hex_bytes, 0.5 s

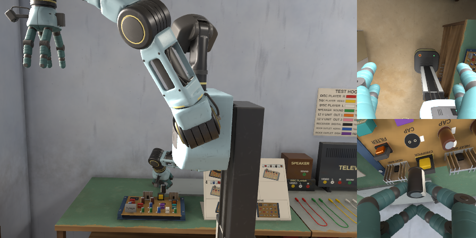R -54 577 1427, 14 80 59, -97 0 24, 19, tips 19 -18 130, 19 17 131, -19 6 127, -19 -5 127. L -338 -6 766, 0 100 0, -4 0 100, 112, tips 19 66 131, 19 -66 131, -19 -66 131, -19 66 131. Base. Camera 702, 1 17 99, 100 -3 0

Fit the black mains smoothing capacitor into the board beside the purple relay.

93D7CF835800800800F74800800800800800800800800800800800800800800800800800800000800800800800800800800800800800800800800800800
